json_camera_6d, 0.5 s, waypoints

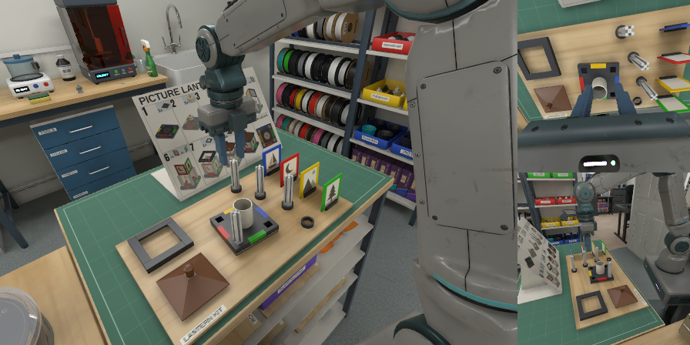R -60 -38 596, 3 82 57, 77 -38 51, 34. Camera 492, -2 -82 -57
{"arm": {"position": [-0.060, -0.038, 0.596], "rotation": [-0.633, -0.428, 0.645, 0.774, -0.378, 0.509], "gripper": 0.034}}

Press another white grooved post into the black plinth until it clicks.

{"arm": {"position": [-0.068, -0.054, 0.699], "rotation": [-0.668, -0.415, 0.618, 0.744, -0.397, 0.537], "gripper": 0.034}}
